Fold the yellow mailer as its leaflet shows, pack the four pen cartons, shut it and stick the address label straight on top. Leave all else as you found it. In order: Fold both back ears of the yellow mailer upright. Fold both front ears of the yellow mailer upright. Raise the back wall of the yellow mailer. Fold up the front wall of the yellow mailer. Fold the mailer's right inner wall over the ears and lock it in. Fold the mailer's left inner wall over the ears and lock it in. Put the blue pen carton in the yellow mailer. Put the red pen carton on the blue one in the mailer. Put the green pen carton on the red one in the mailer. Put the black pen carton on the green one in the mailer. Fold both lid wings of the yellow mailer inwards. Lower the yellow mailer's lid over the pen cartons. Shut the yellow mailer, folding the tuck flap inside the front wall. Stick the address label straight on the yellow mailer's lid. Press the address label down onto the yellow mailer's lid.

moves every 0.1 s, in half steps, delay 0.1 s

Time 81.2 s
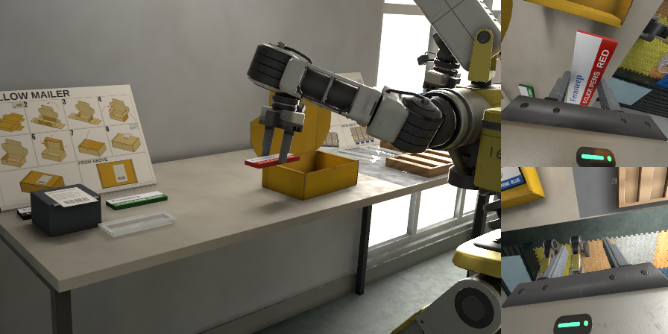C515 R630569643488599512572500570065e706526651 L523593602484598486568500427051e515527543

L575502577
L572502582500498500500
L565502587
L555502592
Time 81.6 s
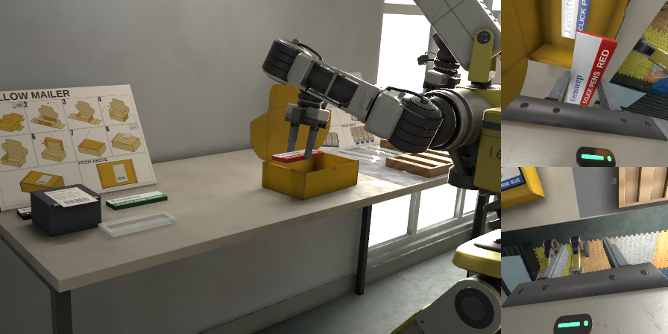C515 R630569643488599512572500570065e706526651 L539593620484598485569500428051e525528564

L550502595502500500500
L545502590
L527502554
L507500519
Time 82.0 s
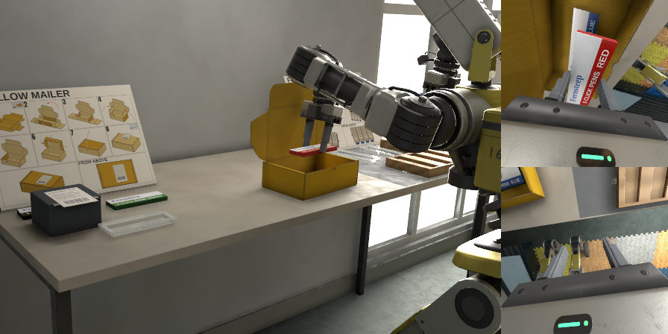C515 R630569643488599512572500569065e706526651 L550593639485598485569500428051e539532579

hold
hold
hold
hold
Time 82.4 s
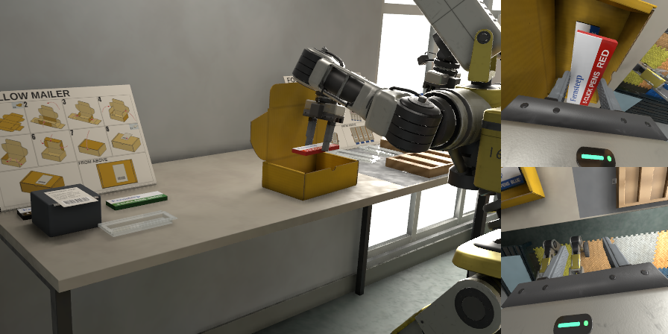C515 R630569643488599512572500570065e706526651 L550593640484598485569500428051e539532579

L498500498
L496500499
hold
hold
hold
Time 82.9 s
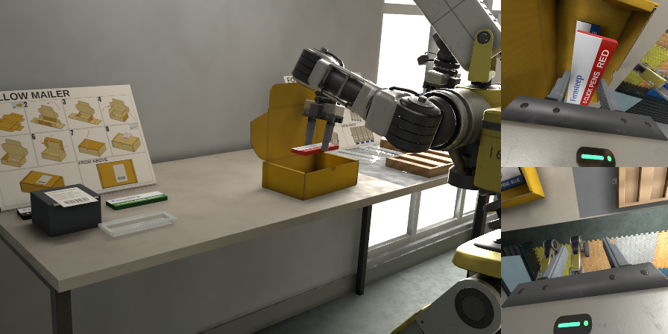C515 R630569643488599512572500570065e706526651 L550593640484598485569500428051e538532579

L499536504
L495574509
L493588509
L493582507502500498500
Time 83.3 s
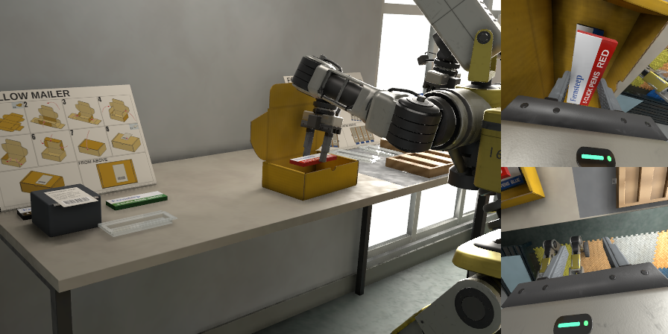C515 R630569643488599512572500570065e706526651 L549606641484598485569500428051e538539581

L495564505
L498542502500500500515
L500520500
L500506500
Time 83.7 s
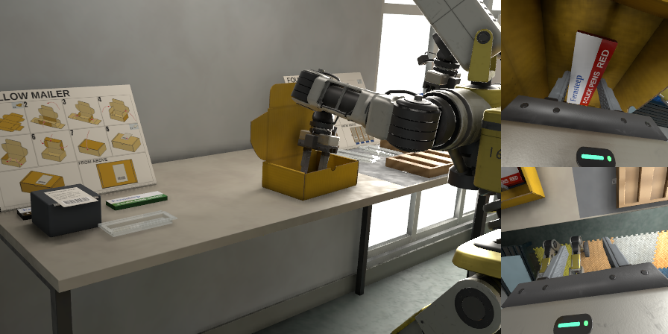C515 R630569643488599512572500570065e706526651 L548616642485598485569500428066e539545582

hold
L500492500500500500504
L504454497e499468494
L505412491e496442486
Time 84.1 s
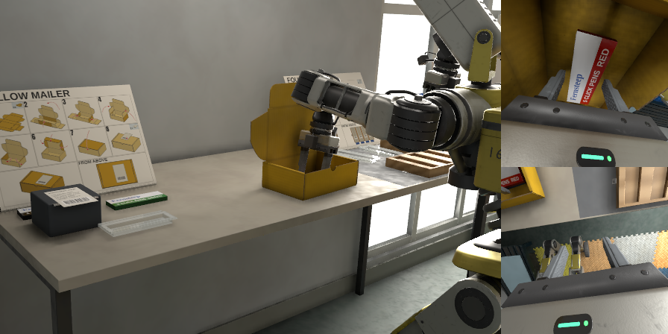C515 R630569643488599512572500570065e706527651 L549612642485598485569500428070e539542582

L499398482
L487408470
L462440449502498498500
L441472433503498495500
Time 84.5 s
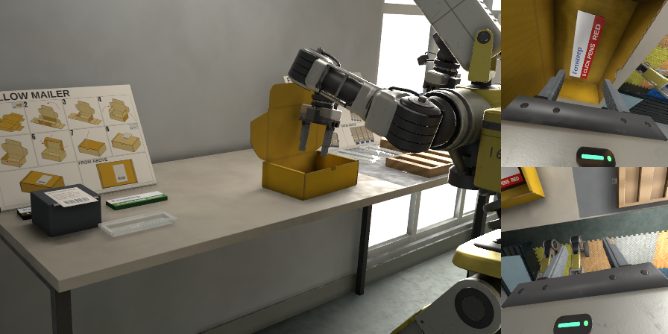C515 R630569643488599512572500570065e706526651 L545594635485598486569500428070e533530573

L429492422503498495500
L428500420502498498500
L429502422502498498500
L429504422501498496500
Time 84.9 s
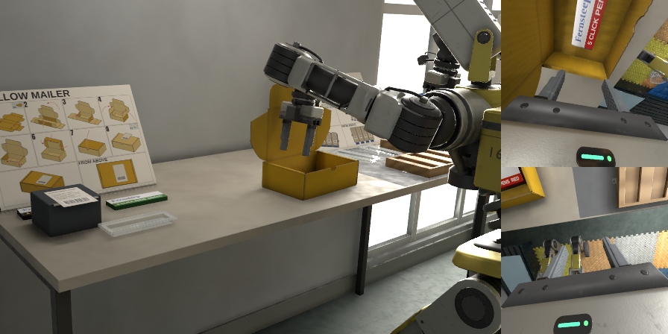C515 R630569643488599512572500570065e706527651 L529593617488599489570501429070e519529554

L429504422501498496500e461502409
L427502423502498498500e469502410
L427500423504498497500e475508409
L429502422
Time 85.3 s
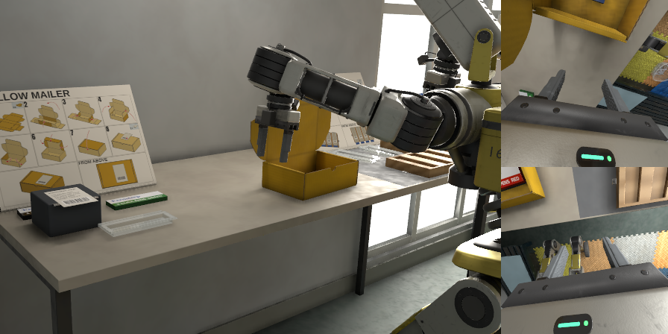C515 R630569643488599512572500570065e706526651 L513593600491599491571500430070e511530534

L429502422502498498500
L429502422502498498500
L427502423502498498500
L427502423504498497500
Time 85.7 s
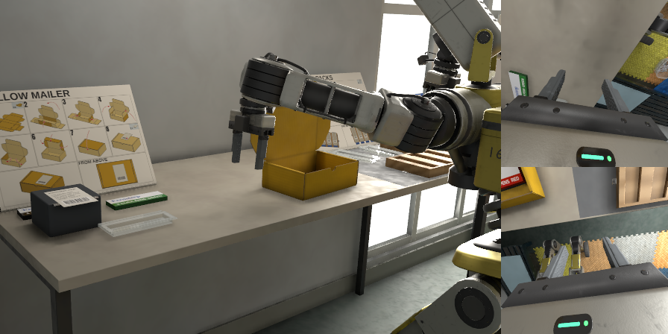C515 R630569643488599512572500570065e706526651 L497594583493600493572500431070e509535515

L429502422503498495500
L429502422502498498500e509512442
L429502422502498498500
L429500422504498497500
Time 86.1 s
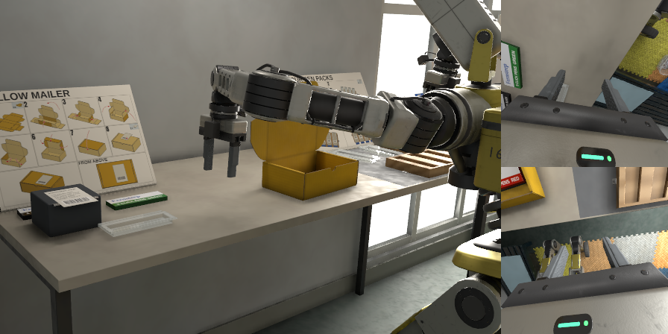C515 R630569643488599512572500570065e706526651 L482594566496600496573500432070e511539501

L429502422504498497500
L427502423502498498500
L427502423502498498500
L429502422502498498500
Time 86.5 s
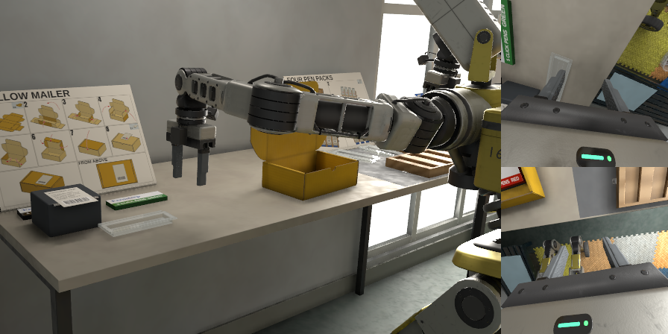C515 R630569643488599512572500570065e706526651 L466594548499600498574500433070e513543494

L429502422502498498500
L434502428504498499500
L459500456502498500500
hold
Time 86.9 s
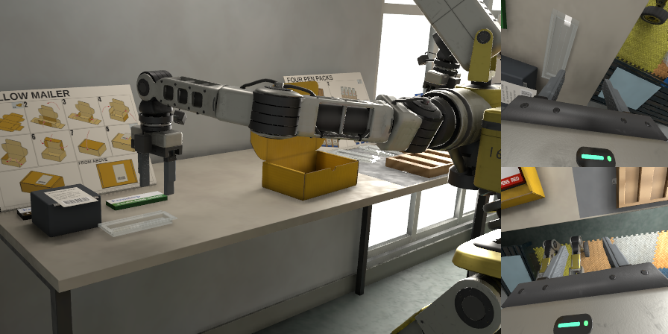C515 R630569643488599512572500570065e706526651 L453595534501600501575500434070e513544494

hold
L500500502
hold
hold
L502500502
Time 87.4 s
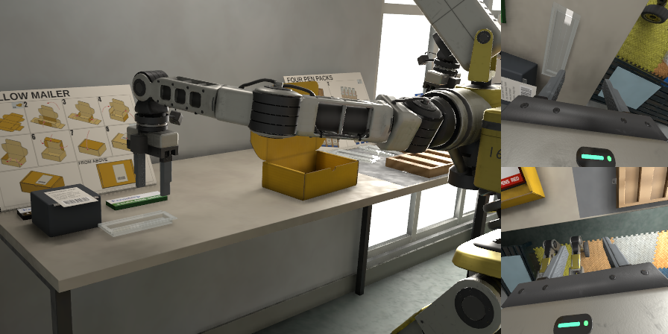C515 R630569643488599512572500570065e706526651 L452594534500600500575500434070e513544494

hold
hold
hold
B504500497
B516500489
